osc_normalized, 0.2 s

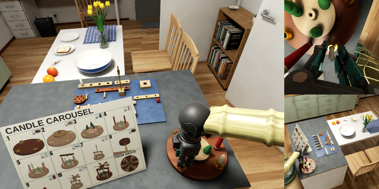R 456 -366 84, 0 0 -100, -100 8 0, 27. Base. Camera 158 -214 698, 73 -3 -69, -8 -100 -4

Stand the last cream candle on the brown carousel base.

[0.000, 0.001, 0.033, 0.000, 0.000, 0.000, 0.51, 0.000, 0.000, 0.000]
